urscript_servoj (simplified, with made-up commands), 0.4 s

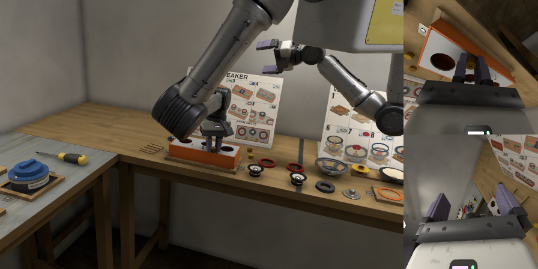R joints -8 11 -23 137 12 -47 -125, 410 -71 362, 83 52 -21, 12 -54 -83, 94. L joints 14 32 -53 105 30 -87 32, 344 161 76, 0 0 -100, 36 93 0, 20. Torso joints 552. Base. Camera -474 742 519, 78 -50 -37, -52 -85 7
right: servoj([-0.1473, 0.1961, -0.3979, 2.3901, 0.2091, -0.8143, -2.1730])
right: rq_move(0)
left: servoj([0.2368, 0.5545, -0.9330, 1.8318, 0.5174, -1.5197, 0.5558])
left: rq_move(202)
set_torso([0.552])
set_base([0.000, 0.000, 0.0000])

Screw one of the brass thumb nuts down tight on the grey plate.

right: servoj([-0.1478, 0.1965, -0.3977, 2.3913, 0.2095, -0.8155, -2.1728])
left: servoj([0.4139, 0.6375, -1.1859, 1.8284, 0.6268, -1.4136, -0.2188])
left: rq_move(218)
